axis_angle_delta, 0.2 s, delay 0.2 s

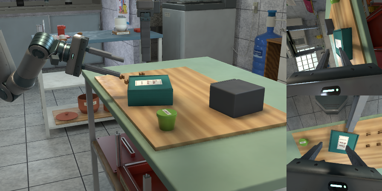R 607 32 176, 0 0 -100, 17 99 0, 100. L 530 105 122, 94 -18 -30, -29 5 -96, 40. Base. Camera 403 -947 377, 18 93 -32, 98 -20 -2

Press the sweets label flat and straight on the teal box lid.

right position: 0.2 -1.4 1.7; rotation: -0.72 0.69 -0.06 0.4
left position: 0.0 0.0 0.0
base: 0.0 0.0 0.0
